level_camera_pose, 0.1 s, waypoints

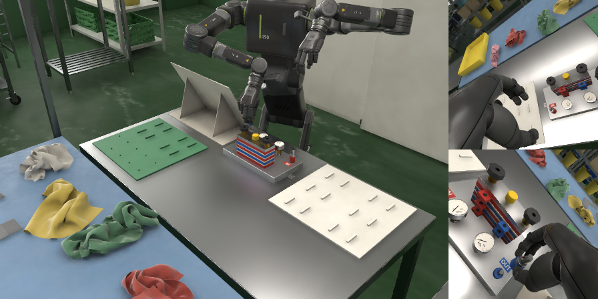R 98 838 1602, 0 100 0, -48 0 -88, 13, tips 16 34 124, 24 63 125, 6 62 124, -10 43 56, -22 42 51. L 293 585 1528, 0 100 0, 58 0 82, 49, tips 15 -15 124, 24 -79 125, 6 -79 125, -10 -40 66, -22 -39 59. Base. Camera 968, -1 52 85, 100 2 0
R524709651500600500452500412013t500500500i500500500m500500500r500500500l500500500 L573646632500600500558500582049t500500500i500500500m500500500r500500500l500500500 B500500500

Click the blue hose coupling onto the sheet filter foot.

R526721651500600500453500412000t502521492i497488496m500491496l501499501 L573646632500600500558500582050m500499500 B501500500
